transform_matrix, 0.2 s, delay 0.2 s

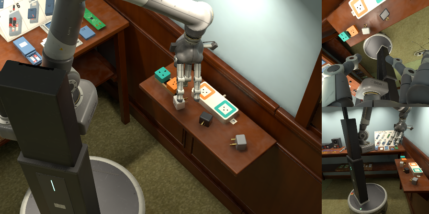R 218 -399 283, -5 16 -99, -92 -39 -2, 68, tips 0 -51 176, 30 125 157, 0 40 178, -30 125 157. Base. Camera -958 -581 1652, 59 13 -80, 22 -98 1
matrix: 0.390 -0.920 -0.047 0.218 -0.905 -0.392 0.164 -0.399 -0.169 -0.022 -0.985 0.283; gripper: 0.068; thumb: 0.000 -0.051 0.176; index: 0.030 0.125 0.157; middle: 0.000 0.040 0.178; ring: -0.030 0.125 0.157
base: 0.000 0.000 0.000

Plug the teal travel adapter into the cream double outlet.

matrix: 0.883 -0.444 -0.153 0.251 -0.432 -0.895 0.107 -0.382 -0.185 -0.029 -0.982 0.264; gripper: 0.045; thumb: 0.000 -0.041 0.176; index: 0.030 0.126 0.157; middle: 0.000 0.039 0.178; ring: -0.030 0.126 0.157
